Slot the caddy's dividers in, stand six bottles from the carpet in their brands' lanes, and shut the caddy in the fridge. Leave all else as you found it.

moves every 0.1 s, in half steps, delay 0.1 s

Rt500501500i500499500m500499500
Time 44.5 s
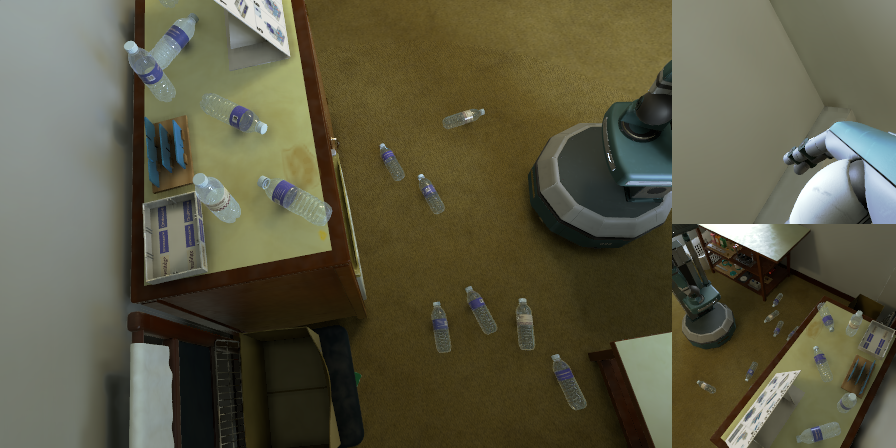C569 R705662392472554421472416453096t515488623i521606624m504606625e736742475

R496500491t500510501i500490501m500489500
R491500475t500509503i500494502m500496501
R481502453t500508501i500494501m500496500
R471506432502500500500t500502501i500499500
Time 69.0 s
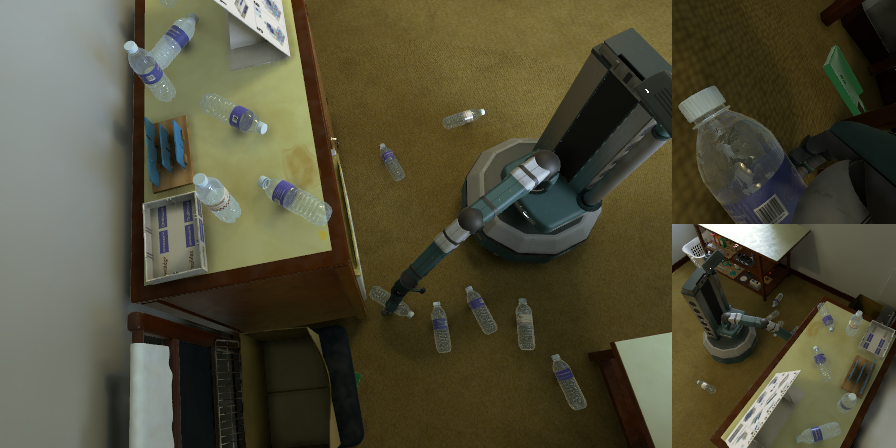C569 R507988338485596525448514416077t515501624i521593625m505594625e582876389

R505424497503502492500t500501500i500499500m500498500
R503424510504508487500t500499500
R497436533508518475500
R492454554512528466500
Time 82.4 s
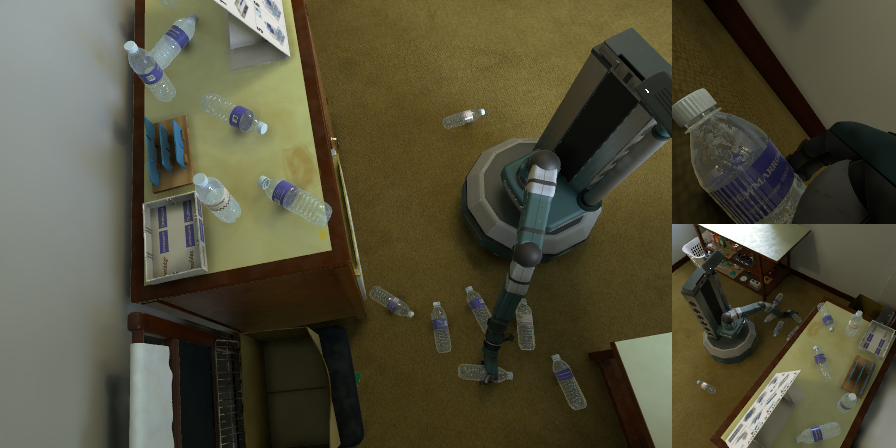C569 R599992261475591466490463408054t515512624i521581625m504582625e627883357

hold
R498508499t501517498i500487499m500497500
Rt500499500i500499500m500499500
Rt500498500i500502500m500502500
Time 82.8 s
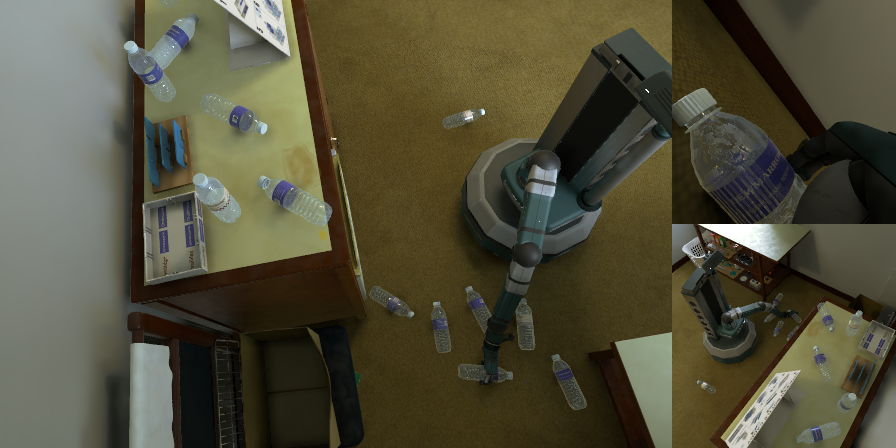C569 R599992261475591466490463408055t515511624i522581626m504583625e627884357

Rt500497500i500504500m500504500
R501506504t500490500i500510500m500510500
Rt500484499i499516499m500518499
Rt500488500i499516499m500516500
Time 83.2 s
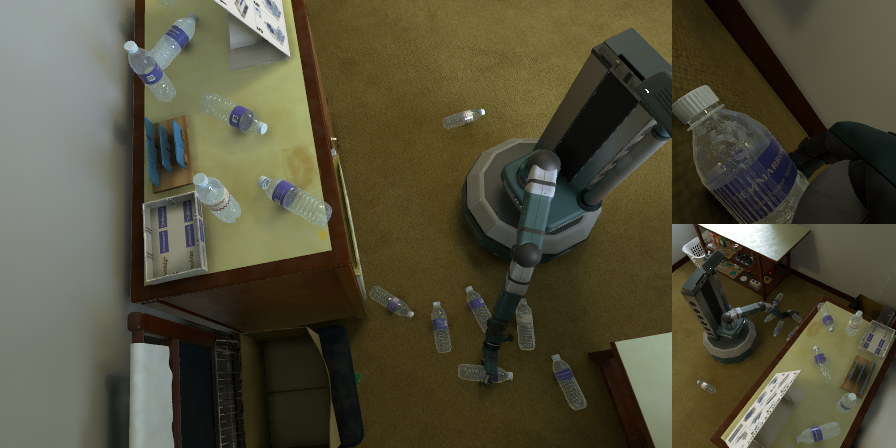C569 R599992261475591466490463408069t515505625i522589626m504590625e627884357

R499502502500500500500t501491499i500506499m500505500
Rt501493499i500499500m500497500
Rt501493498m500495500
Rt501492498i500498500
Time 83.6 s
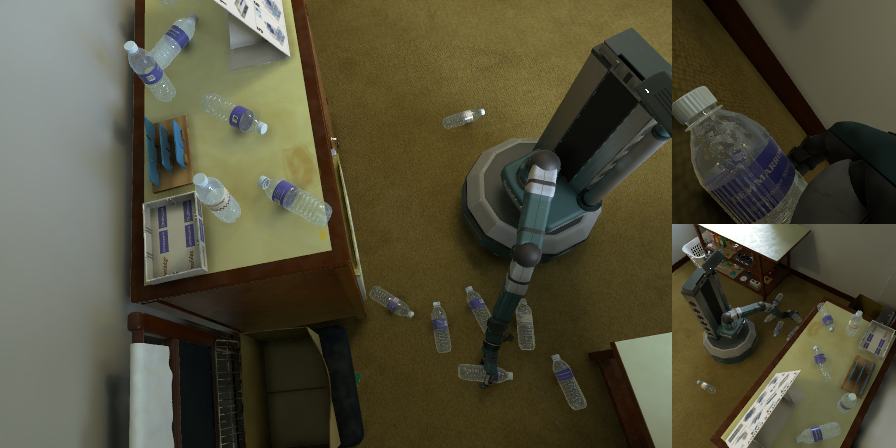C569 R598992261475591466490463408084t515500625i521598625m504598625e627884357

hold
Rt501492499
hold
hold
R501496504t500511500i500486500m500488500
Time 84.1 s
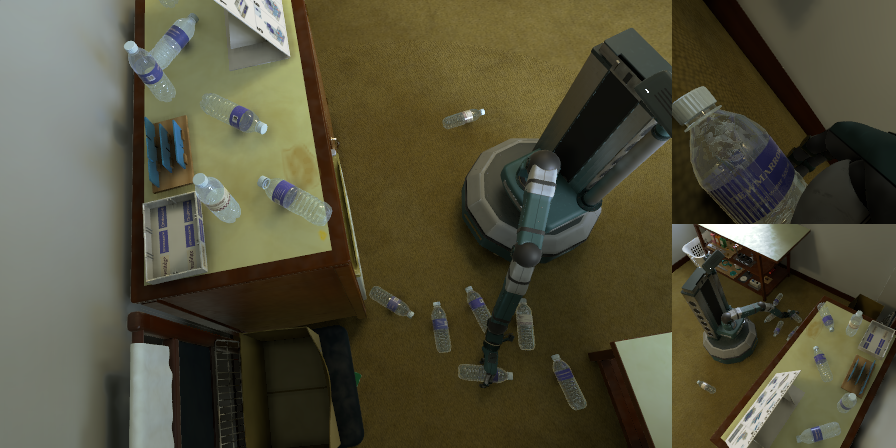C569 R598992261475591466490463408085t515496624i521597625m504597625e627884357

R502480507t500512500
R505454510t500513500i500487500m500488500
R508432515t500511500i500497500m500488500
R502414524t500511500i500503500m500488500
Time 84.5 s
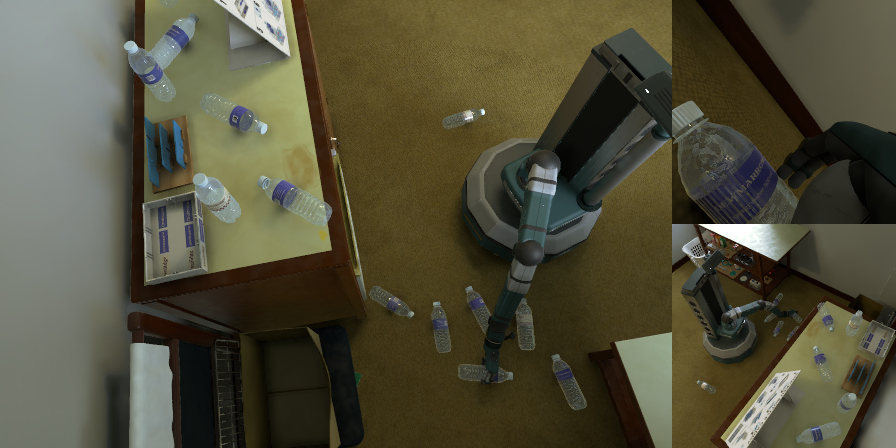C569 R599983263475591466490462408058t515509624i521582625m504583625e627873357

R495404534503504497500t500511500i500504500m500488500
R479404550506508496500t500510500m500495500
R465412566506510494500t500504500m500495500
R457422578506514494500t500503500
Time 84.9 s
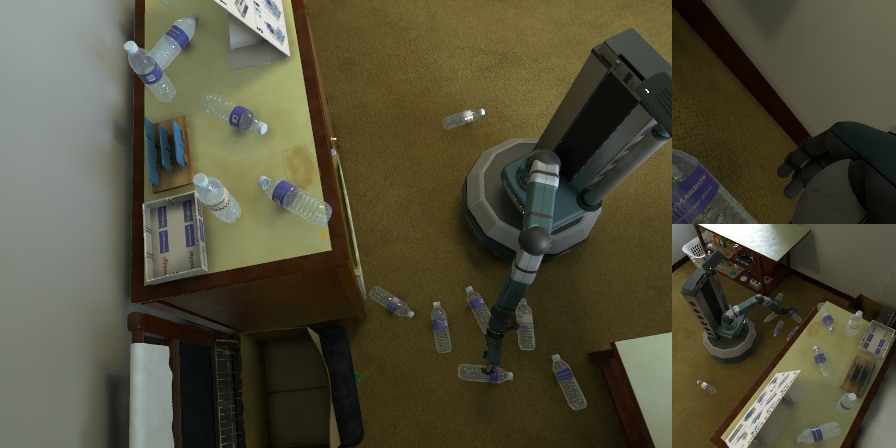C569 R596963274476592469484465408043t515521624i521586625m504572625e625849362

R450428585506516494500t500503500
R446430590506518494500t500506499i500494500
R444432591506518494500t500502500
R443434593506518494500i500487500
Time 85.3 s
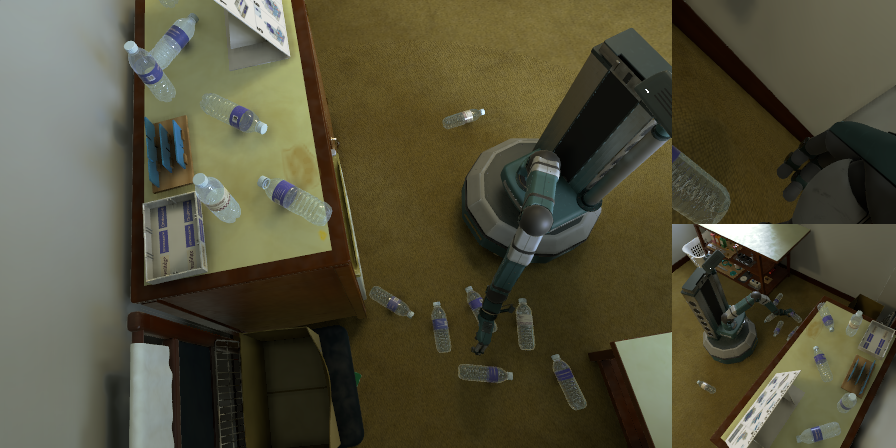C569 R585948293477594475472469409036t515525624i521582625m504570625e621830373

R443434593507520492500i500488500
R443434593507520492500t501510498i500494500m500496499
R443434593506520494500t501500500i500497500m500501500
R443434595504522493500t500506499i500496500m500498500
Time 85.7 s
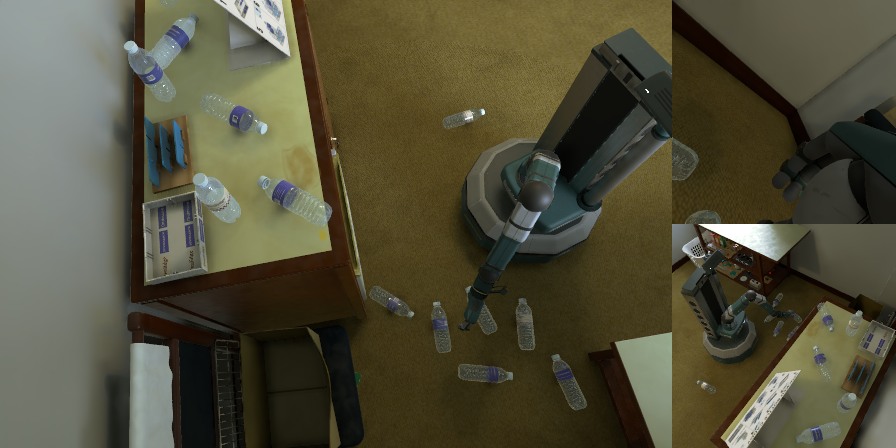C569 R574933313479596482457474413026t516529623i521572625m504568625e620815388

R443436595504524493500t499495501i500498500m500502501
R441436594504524493500
R440436596504524493500
R442436597504524493500t500498500m500501500
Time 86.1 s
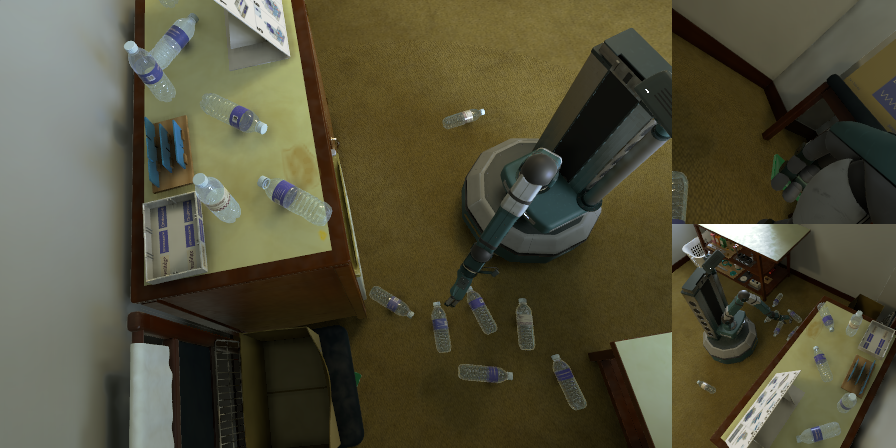C569 R563920332481597487441478422030t515525624i521570625m504570626e622804404

R442434597504526493500
R442434597504526493500
R442434597504526493500
R441436598503526492500
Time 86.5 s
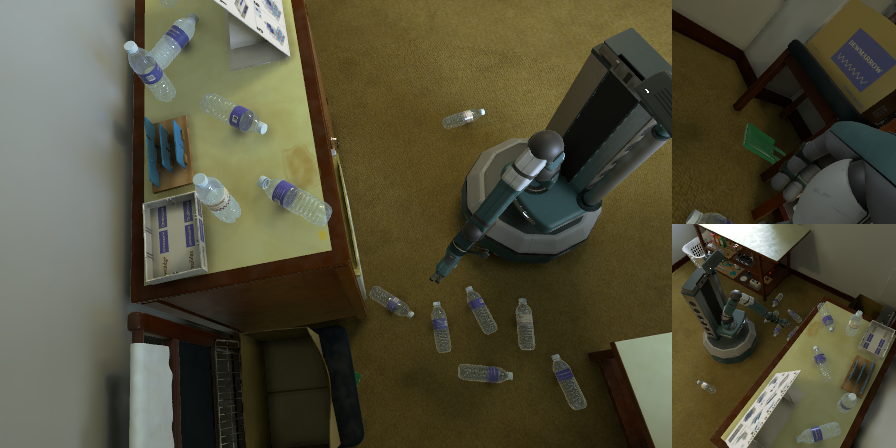C569 R551906352484598492427483434031t515524624i521570625m504570626e627797418

R441434598503528492500
R441434598503528492500
R441434600503528492500
R443434601503528492500
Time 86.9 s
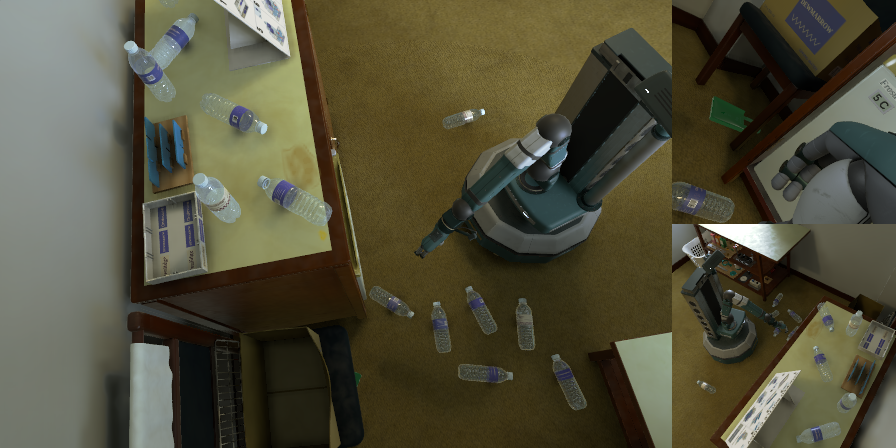C569 R540892372489599496414488450031t515524624i521570625m504570626e632793427

R443434599503526492500
R447440594503524492500
R453446583500522494500
R464458564499518496500
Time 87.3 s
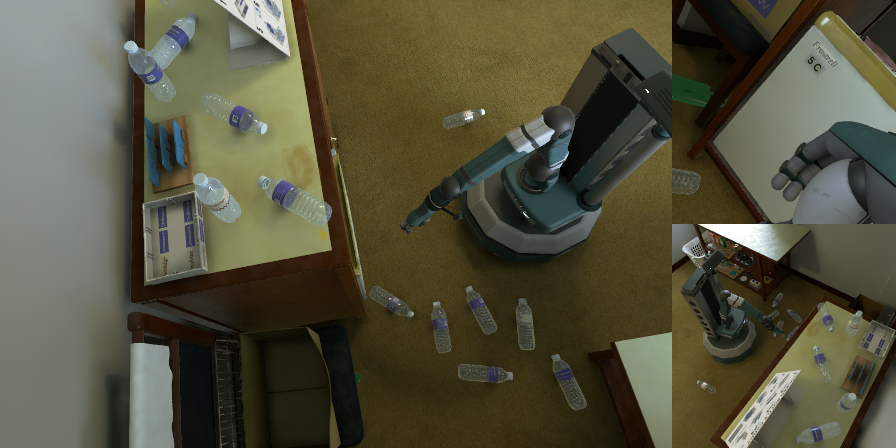C569 R530879390494600498406494466031t515524624i521570625m504570626e635792432

R475474544501512498500
R485488525
hold
hold
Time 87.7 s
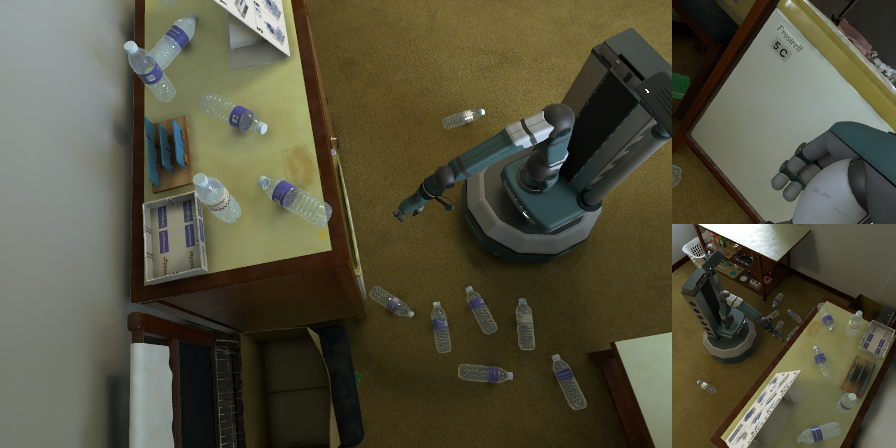C569 R527875396495600498404495471031t515524624i521570625m504570626e634792433

hold
hold
R499496502
R499490502e500490500
R500484500e500482500
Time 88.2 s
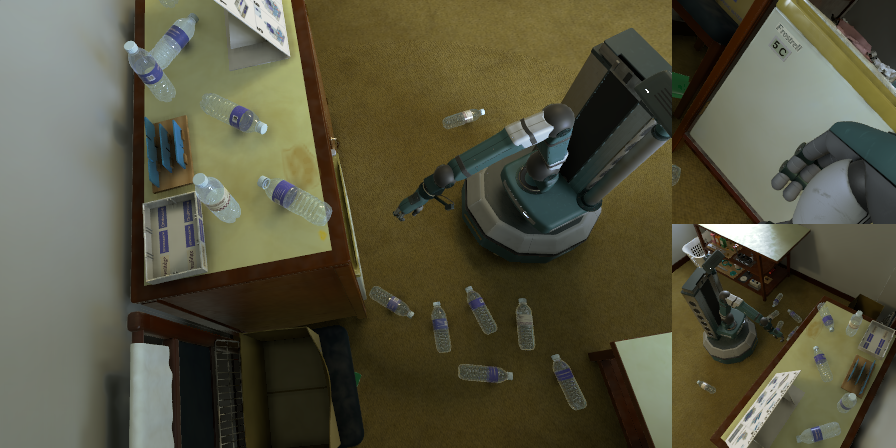C569 R526875396495600498404495471031t515524624i521570625m504570626e635792433

R500478500e498476499
R500472500e500472500
R500464500e500464500
R500460500e500460500
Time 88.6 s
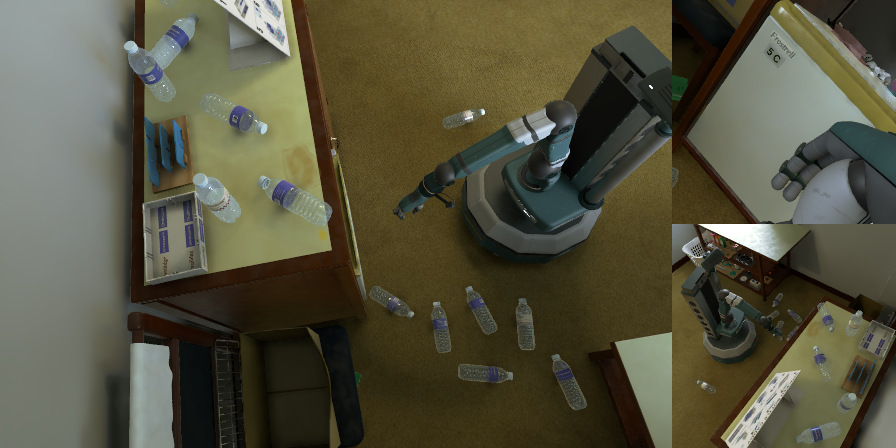C569 R526869396495600498404495471031t515524624i521570625m504570626e634785433

R500454500e500458500
R500450500e502458501
R500450500e502458501
R500456500e500458500
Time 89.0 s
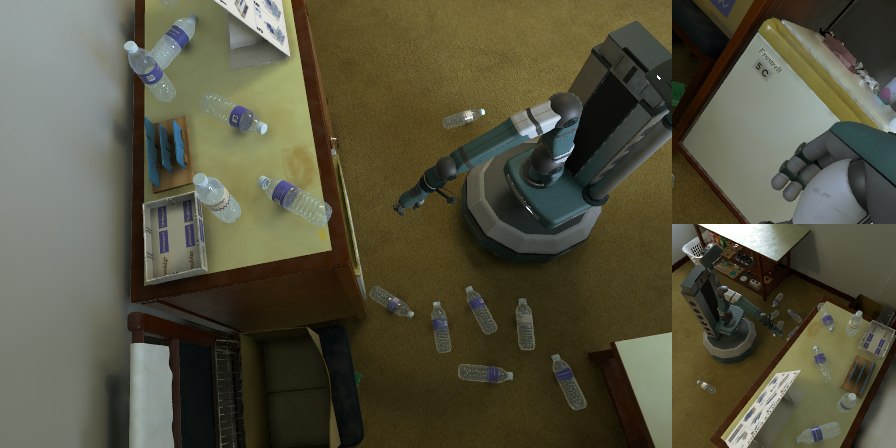C569 R526859396495600498404494471031t515524624i521570625m504570626e635776433

R500456500e500458500
R500458500e500458500
R500460500e500458500
R500460500e500458500
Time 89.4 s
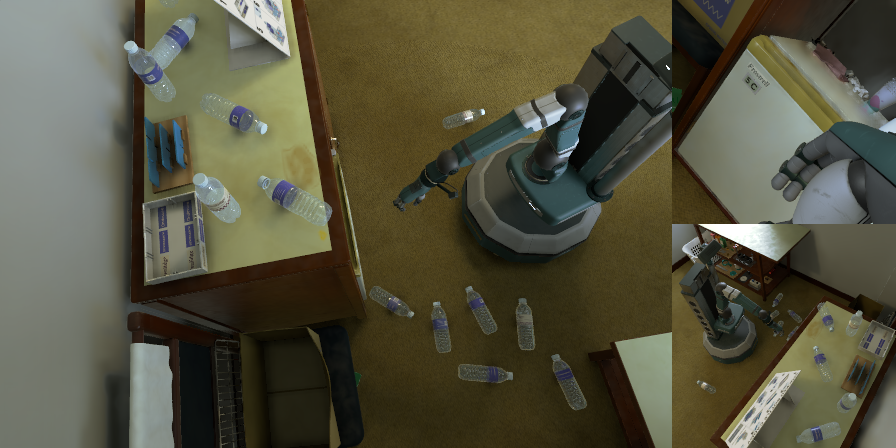C569 R526849396495600498404494471031t515524624i521570625m504570626e635767433

R500458500e500458500
R500458500e500458500
R500458500e500458500
R500460500e500458500
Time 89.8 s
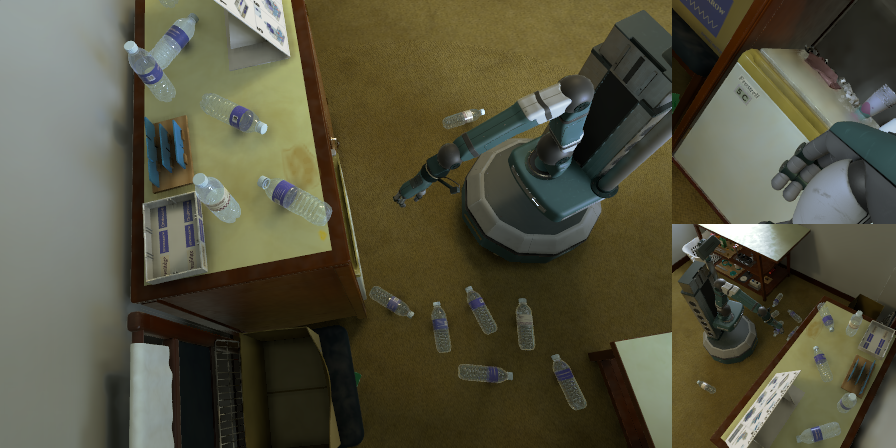C569 R526840396495600498404494471031t515524624i521570625m504570626e635758433

R500458500e500458500
R500458500e500458500
R500460500e500458500
R500458500e500458500
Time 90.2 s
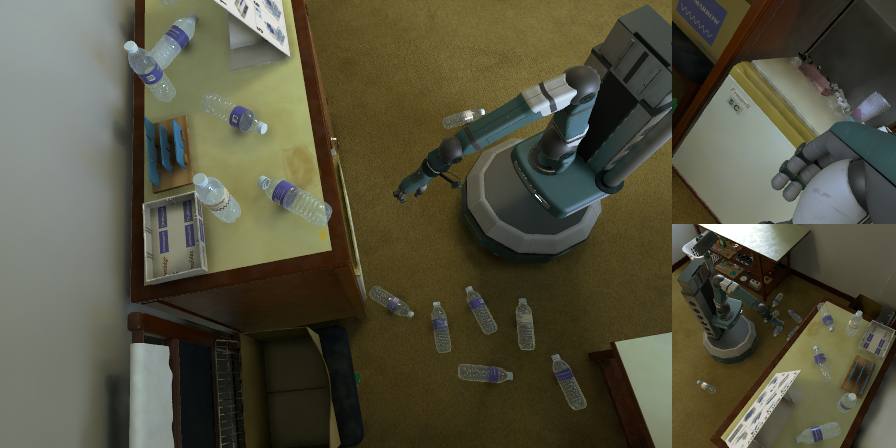C569 R526831396495600498404494471031t515524624i521570625m504570626e635748433

R500458500e500458500
R500458500e500458500
R500458500e500458500
R500458500e500458500
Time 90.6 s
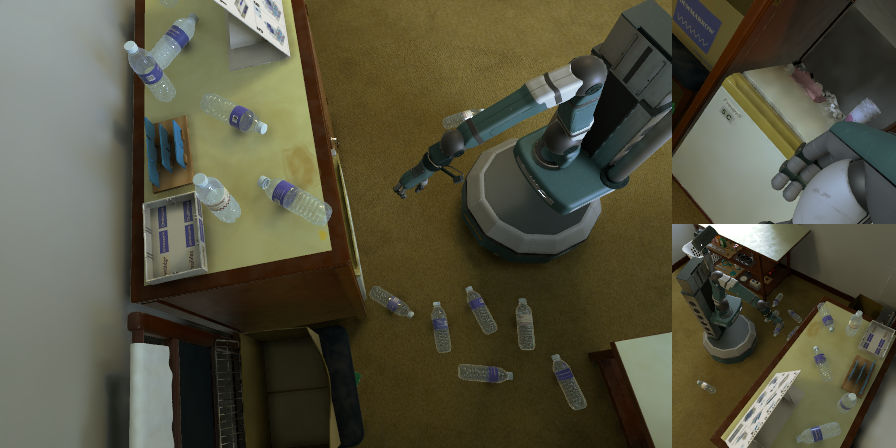C569 R526822396495600498404494471031t515524624i521570625m504570626e635739433

R500456500e500458500
R500458500e500458500
R500460500e500458500
R500460500e500458500
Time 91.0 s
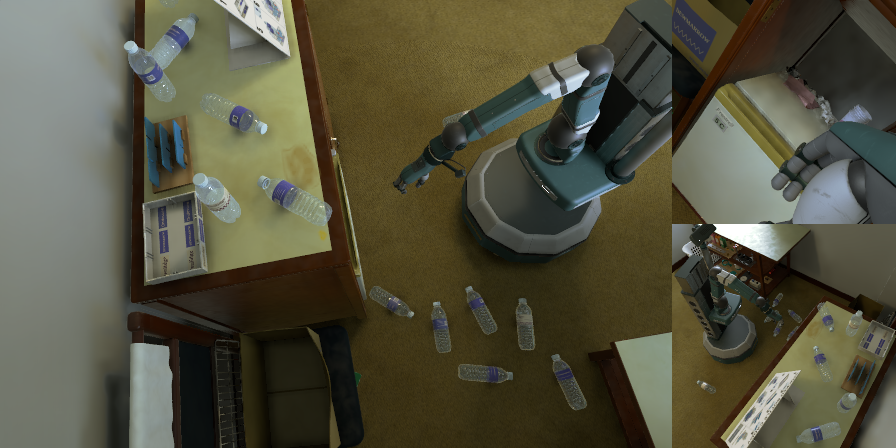C569 R526813396495600498404494471031t515524624i521570625m504570626e635730433

R500456500e500458500
R500456500e500458500
R500460500e500458500
R500458500e500458500
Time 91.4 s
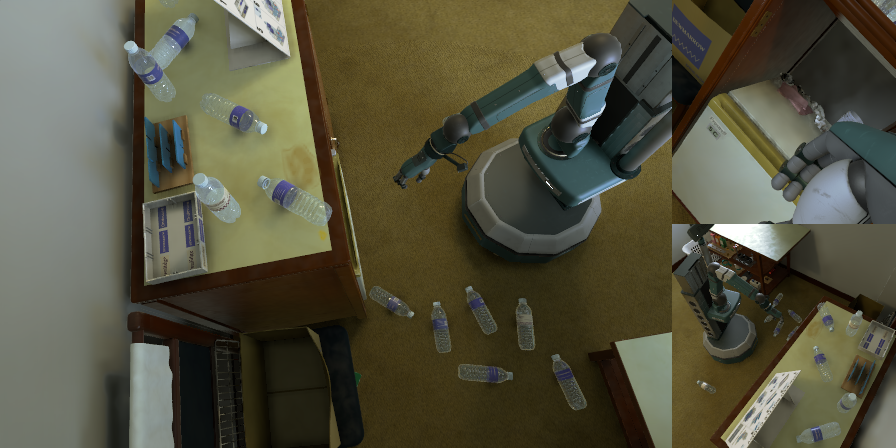C569 R526803396495600498404494471031t515524624i521570625m504570626e635721433

R500458500e500458500
R500460500e500458500
R500460500e500458500
R500458500e500458500
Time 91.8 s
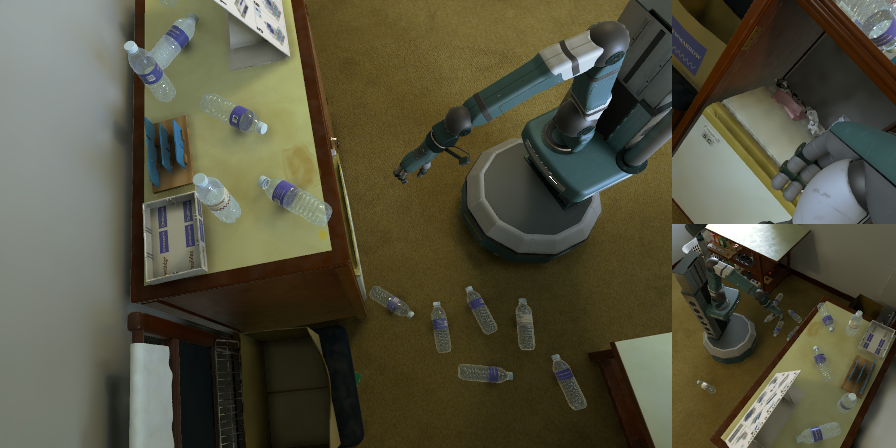C569 R526794396495600498404494471031t515524624i521570625m504570626e635712433

R500458500e500458500
R500456500e500458500
R500456500e500458500
R500458500e500458500
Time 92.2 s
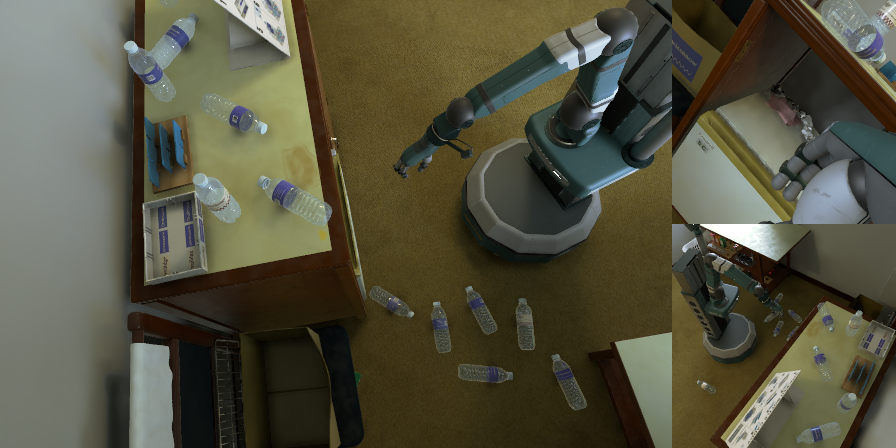C569 R526785396495600498404494471031t515524624i521570625m504570626e635702433

R500464500e498458499
R500470500e496460499
R500476500e496466499
R500482500e498478499
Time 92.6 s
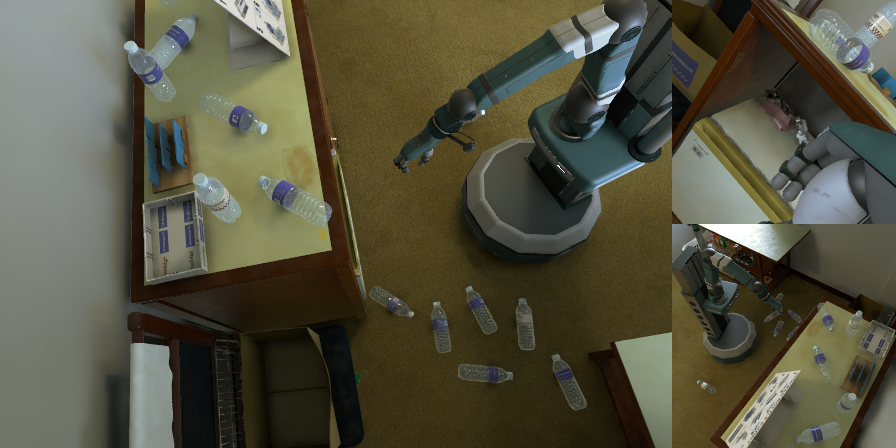C569 R526778396495600498404495471031t515524624i521570625m504570626e634694433

R500488500e500488500
hold
R500496500
hold
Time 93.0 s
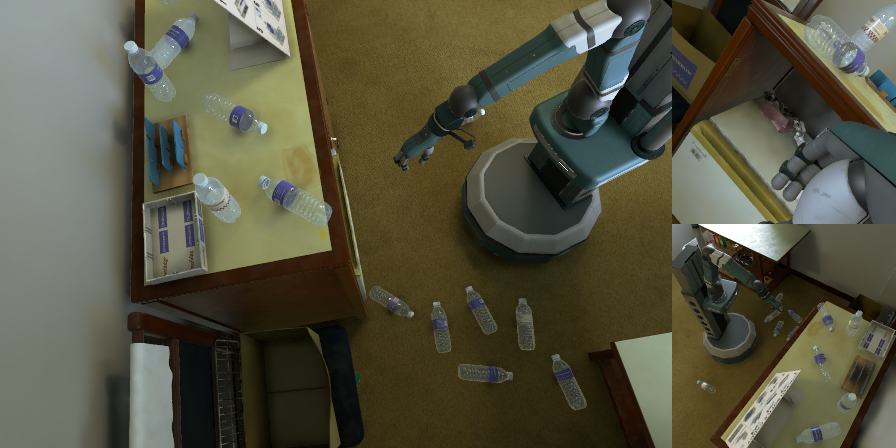C569 R526776396495600498404495471031t515524624i521570625m504570626e634692433

hold
hold
R500498500
R500494500e500494500
R500486500e500486500
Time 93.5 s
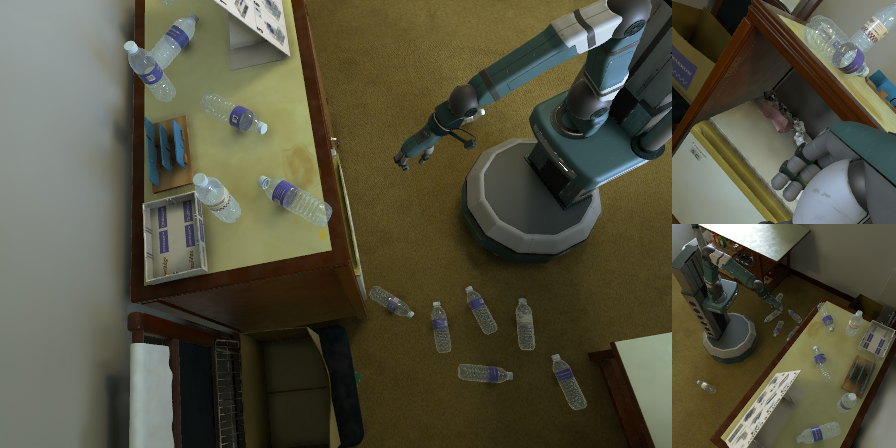C569 R526775396495600498404495471031t515524624i521570625m504570626e634692433

R500478500e500478500
R500472500e500470500
R500464500e500464500
R500458500e500460500
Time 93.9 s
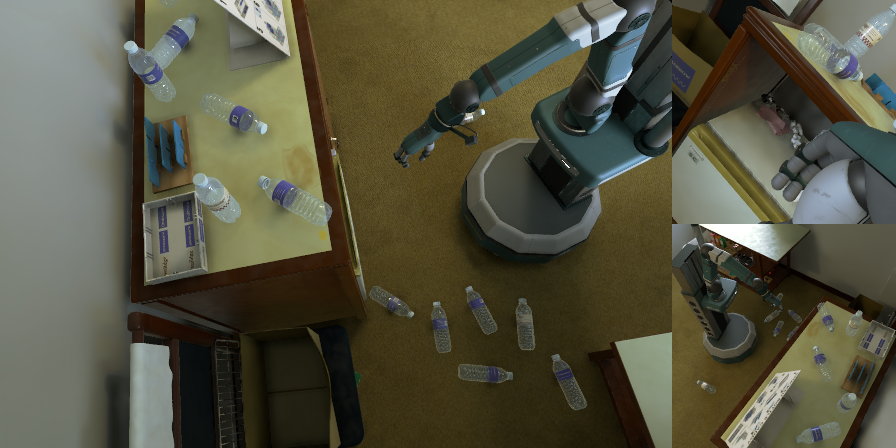C569 R526769396495600498404494471031t515524624i521570625m504570626e634686433

R500452500e502458501
R500450500e502458501
R500452500e502458501
R500454500e502458501
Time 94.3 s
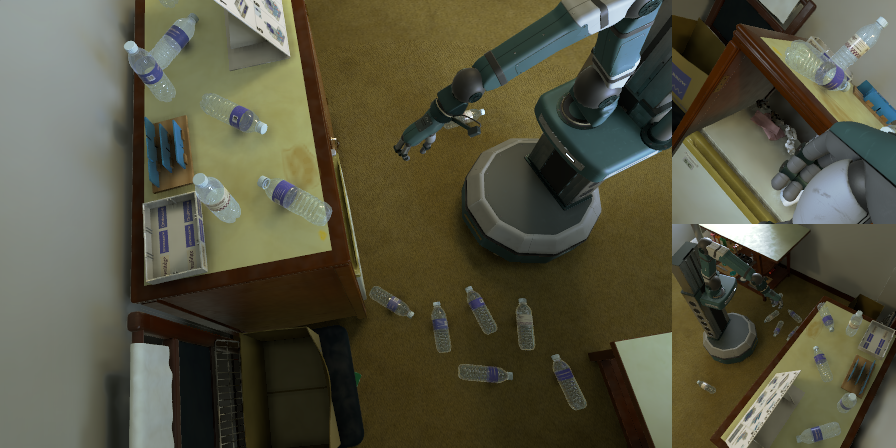C569 R526758396495600498404494471031t515524624i521570625m504570626e635677433

R500458500e500458500
R500458500e500458500
R500458500e500458500
R500458500e500458500
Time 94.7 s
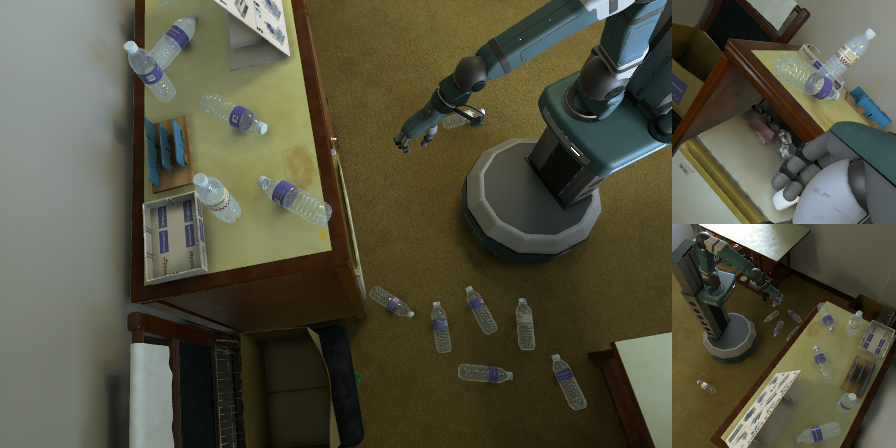C569 R526749396495600498404494471031t515524624i521570625m504570626e635667433

R500460500e500458500
R500460500e500460500
R500460500e500460500
R500460500e500458500
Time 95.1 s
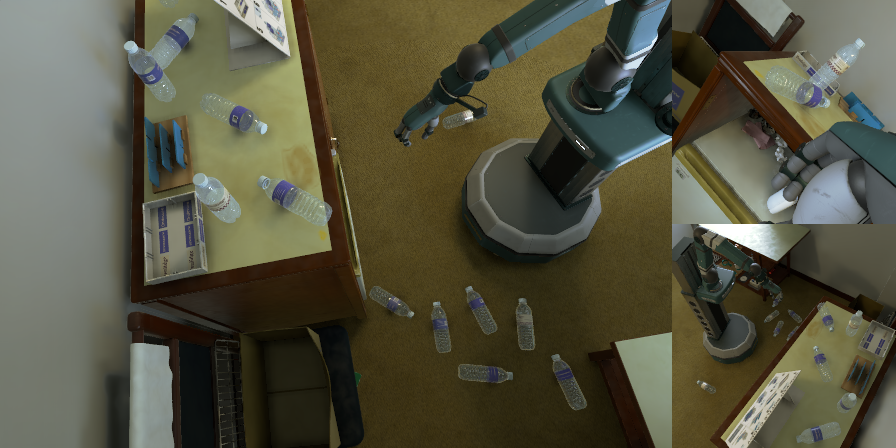C569 R526740396495600498404494471031t515524624i521570625m504570626e635658433

R502458501e500458500
R500458500e500458500
R500460500e498458499
R500458500e500458500
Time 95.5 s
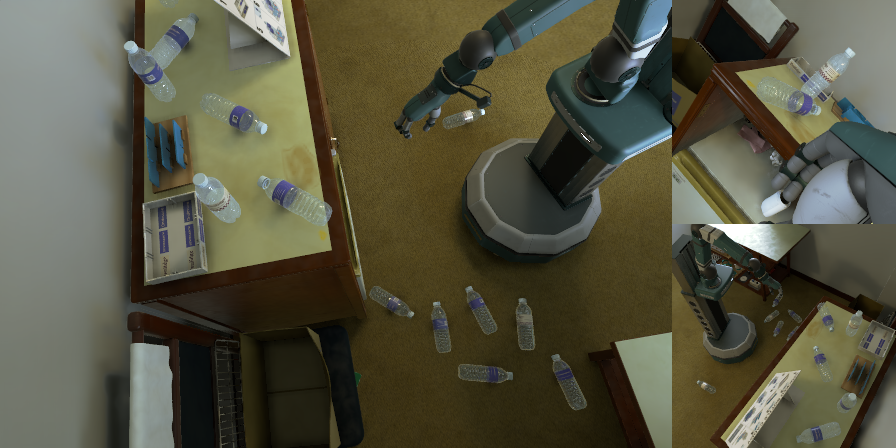C569 R526731396495600498404494471031t515524624i521570625m504570626e635649433

R500458500e500458500
R500456500e500458500
R500456500e500458500
R500458500e500458500
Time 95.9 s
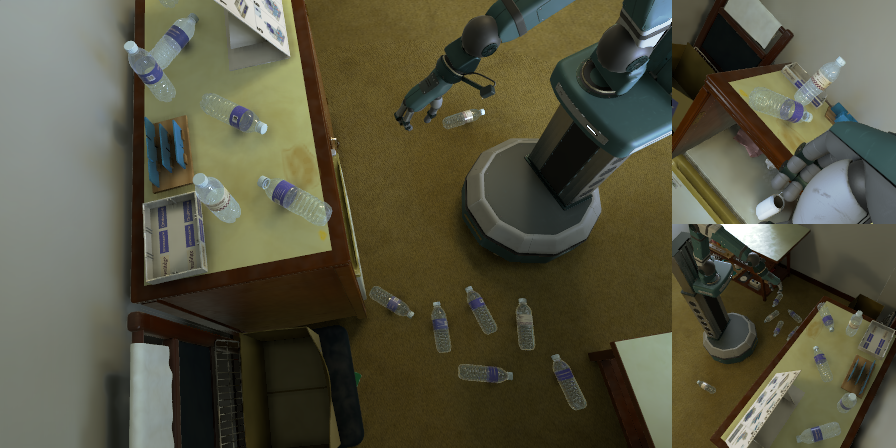C569 R526721396495600498404495471031t515524624i521570625m504570626e635640433

R500458500e500458500
R500458500e500458500
R500458500e500458500
R500460500e498458499
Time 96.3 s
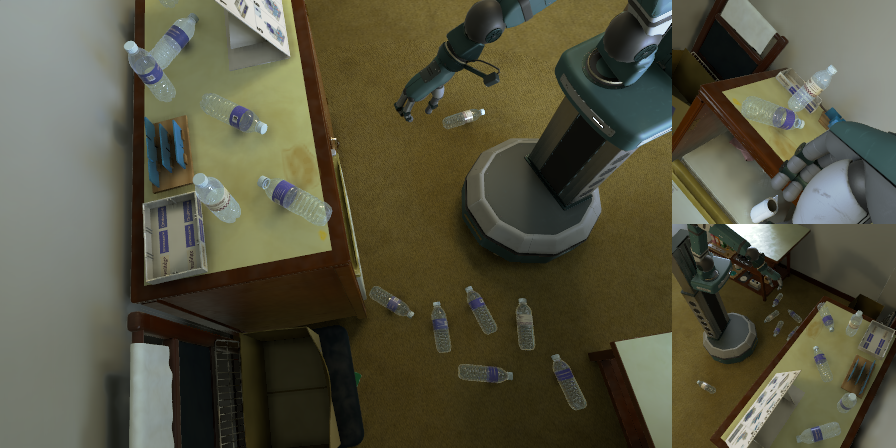C569 R526712396495600498404494471031t515524624i521570625m504570626e635631433

R500458500e500458500
R500458500e500458500
R500456500e500458500
R500458500e500458500
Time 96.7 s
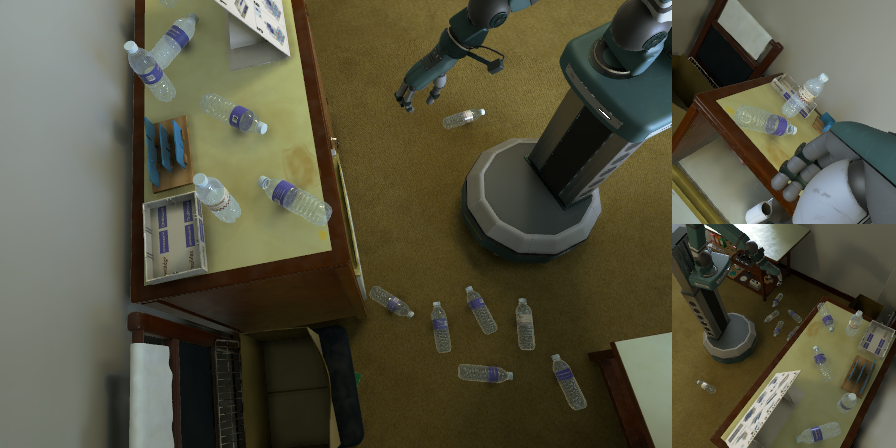C569 R526703396495600498404494471031t515524624i521570625m504570626e635622433

R500458500e500458500
R500458500e500458500
R500462500e498458499
R500468500e496458499
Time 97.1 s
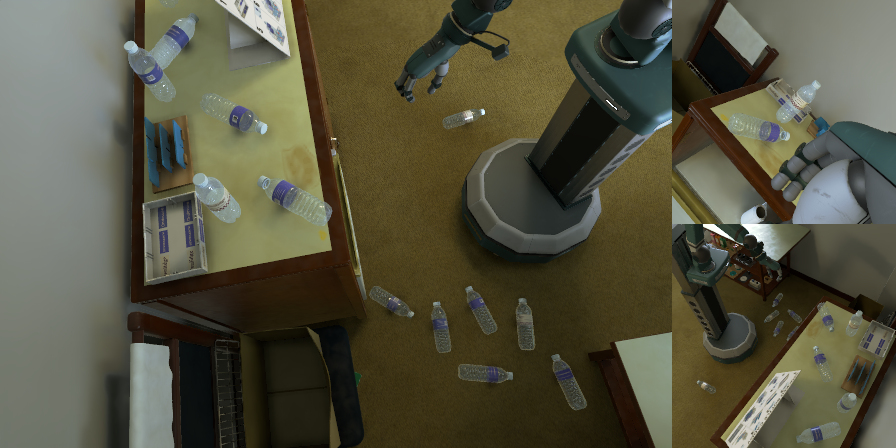C569 R526694396495600498404494471031t515524624i521570625m504570626e635612433

R500476500e496466499
R500484500e498480499
R500492500e500492500
hold
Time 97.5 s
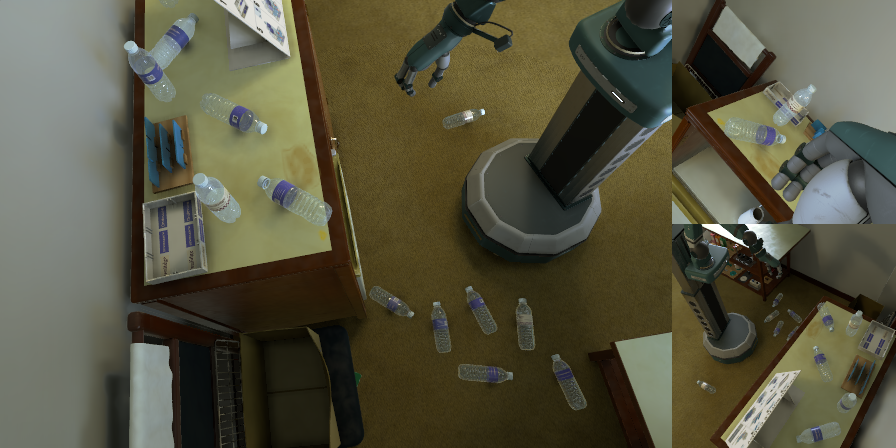C569 R526691396495600498404494471031t515524624i521570625m504570626e634607433

hold
B500500499
B500500490
B500500474
R499498504 B500500456
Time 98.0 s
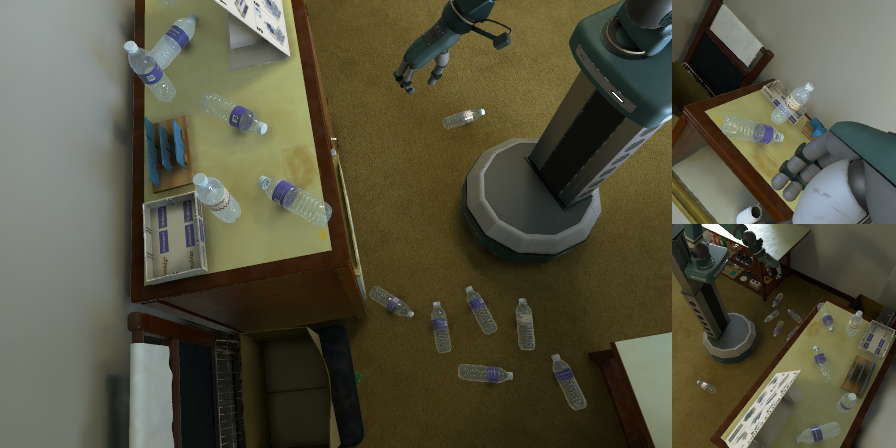C569 R525690401495600499404494474031t515524624i521570625m504570626e634607434

B500500444
B500500437
B500500437
B500500443
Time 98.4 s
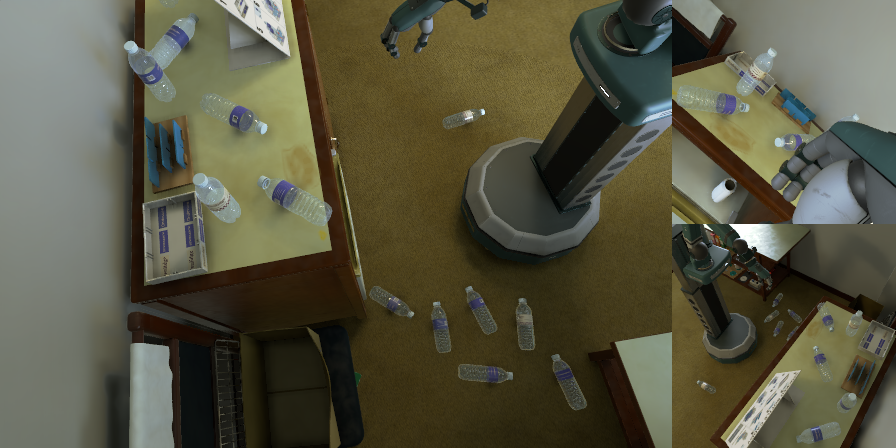C569 R519690427495600500400495492031t515524624i521570625m504570626e633607440

B500500455
B500500473
B501500490
R500500498 B507500500
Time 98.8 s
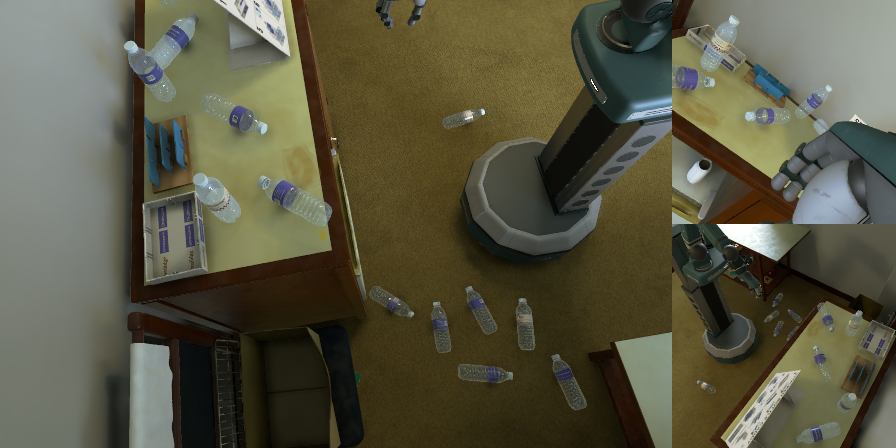C569 R518690441494600500400494501031t515524624i521570625m504570626e632607443

B516500501
B526500501
B536500500
B545500500
